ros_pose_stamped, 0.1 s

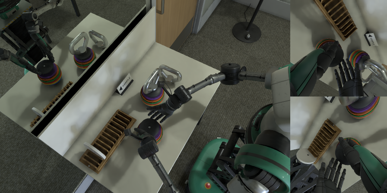R 512 214 224, 19 91 -37, 36 -41 -84, 30, tips 56 104 74, 27 143 97, 5 155 101, -18 148 94, -40 122 85. L 505 207 225, 18 -95 -27, -34 -31 89, 31, tips 55 -104 74, 27 -143 97, 5 -155 100, -18 -145 97, -39 -120 88. Base. Camera 264 560 1240, 29 -39 -87, -84 -55 -4
right_pose: {position: {x: 0.5116, y: 0.2136, z: 0.2239}, orientation: {x: -0.820, y: -0.102, z: -0.182, w: 0.533}}
right_gripper: {position: 0.0299}
right_thumb: {thumb_x: 0.0560, thumb_y: 0.1040, thumb_z: 0.0740}
right_index: {index_x: 0.0268, index_y: 0.1432, index_z: 0.0965}
right_middle: {middle_x: 0.0049, middle_y: 0.1546, middle_z: 0.1006}
right_ring: {ring_x: -0.0176, ring_y: 0.1478, ring_z: 0.0937}
right_little: {little_x: -0.0401, little_y: 0.1223, little_z: 0.0854}
left_pose: {position: {x: 0.5046, y: 0.2066, z: 0.2253}, orientation: {x: 0.791, y: -0.086, z: 0.175, w: 0.579}}
left_gripper: {position: 0.0306}
left_thumb: {thumb_x: 0.0552, thumb_y: -0.1035, thumb_z: 0.0743}
left_index: {index_x: 0.0268, index_y: -0.1434, index_z: 0.0968}
left_middle: {middle_x: 0.0045, middle_y: -0.1549, middle_z: 0.1000}
left_ring: {ring_x: -0.0182, ring_y: -0.1454, ring_z: 0.0967}
left_little: {little_x: -0.0392, little_y: -0.1204, little_z: 0.0884}
base: {forward: 0.0000, left: 0.0000, turn_left: 0.000}

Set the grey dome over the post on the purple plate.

right_pose: {position: {x: 0.5030, y: 0.2370, z: 0.2176}, orientation: {x: -0.784, y: -0.103, z: -0.178, w: 0.586}}
right_gripper: {position: 0.0146}
right_thumb: {thumb_x: 0.0560, thumb_y: 0.1041, thumb_z: 0.0740}
right_index: {index_x: 0.0269, index_y: 0.1432, index_z: 0.0965}
right_middle: {middle_x: -0.0013, middle_y: 0.1274, middle_z: 0.1225}
right_ring: {ring_x: -0.0130, ring_y: 0.1178, ring_z: 0.1180}
right_little: {little_x: -0.0402, little_y: 0.1224, little_z: 0.0853}
left_pose: {position: {x: 0.5021, y: 0.1822, z: 0.2174}, orientation: {x: 0.752, y: -0.093, z: 0.174, w: 0.629}}
left_gripper: {position: 0.0153}
left_thumb: {thumb_x: 0.0552, thumb_y: -0.1036, thumb_z: 0.0742}
left_index: {index_x: 0.0264, index_y: -0.1433, index_z: 0.0968}
left_middle: {middle_x: -0.0013, middle_y: -0.1253, middle_z: 0.1238}
left_ring: {ring_x: -0.0093, ring_y: -0.1189, ring_z: 0.1174}
left_little: {little_x: -0.0403, little_y: -0.1229, little_z: 0.0849}
base: {forward: 0.0002, left: 0.0001, turn_left: 0.000}
